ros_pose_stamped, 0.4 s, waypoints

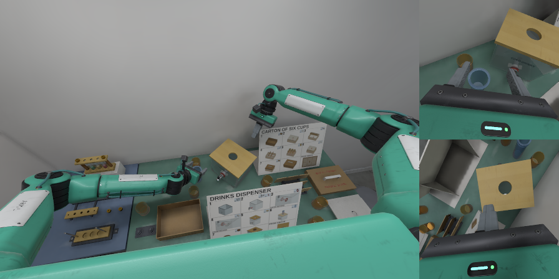R 607 -294 333, -27 30 -92, 75 66 -1, 0. L 559 -6 176, 65 -50 -57, -60 -80 2, 76. Base. Camera 134 -11 898, 64 -8 -76, -13 -99 0
right_pose: {position: {x: 0.6070, y: -0.2936, z: 0.3330}, orientation: {x: -0.406, y: -0.890, z: -0.080, w: 0.189}}
right_gripper: {position: 0.0000}
left_pose: {position: {x: 0.5589, y: -0.0060, z: 0.1762}, orientation: {x: 0.843, y: -0.276, z: 0.436, w: 0.154}}
left_gripper: {position: 0.0762}
base: {forward: 0.0000, left: 0.0000, turn_left: 0.000}

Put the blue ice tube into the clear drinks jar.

right_pose: {position: {x: 0.6071, y: -0.2938, z: 0.3329}, orientation: {x: -0.406, y: -0.890, z: -0.080, w: 0.189}}
left_pose: {position: {x: 0.5591, y: 0.0121, z: 0.1728}, orientation: {x: 0.846, y: -0.262, z: 0.441, w: 0.141}}
base: {forward: -0.0001, left: 0.0001, turn_left: 0.000}
